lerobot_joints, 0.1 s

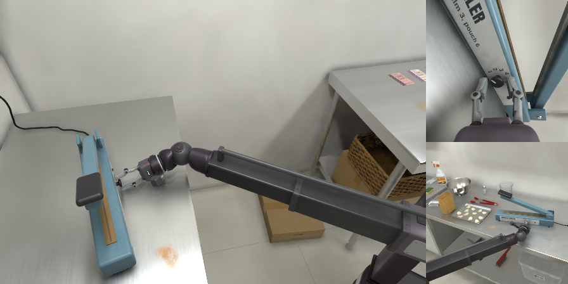R joints 81 228 225 -106 50 -151, 351 -1026 36, 82 -53 -21, -1 -38 93, 33. Torso joints 428. Camera 664 -497 722, -61 -40 -69, -55 84 0
{"j1.pos": 81.3, "j2.pos": 227.9, "j3.pos": 225.4, "j4.pos": -106.2, "j5.pos": 49.7, "j6.pos": -150.6, "grip.pos": 47, "t1.pos": 427.6}

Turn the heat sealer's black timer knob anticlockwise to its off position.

{"j1.pos": 82.4, "j2.pos": 220.3, "j3.pos": 217.8, "j4.pos": -104.4, "j5.pos": 50.5, "j6.pos": -151.7, "grip.pos": 47, "t1.pos": 427.6}
